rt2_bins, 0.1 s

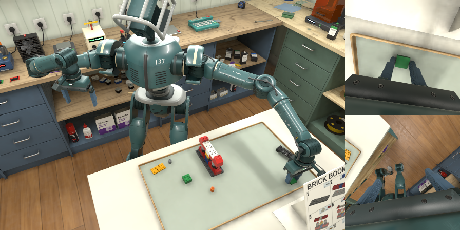R 345 -234 286, 0 0 -100, 0 -100 0, 110. L 393 685 19, 0 0 -100, 54 -84 0, 36. Base. Camera 1065 306 958, -71 -15 -68, -18 98 -2

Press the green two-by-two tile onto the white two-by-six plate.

0 128 128 128 128 128 128 0 128 128 128 128 128 128 205 128 128 128
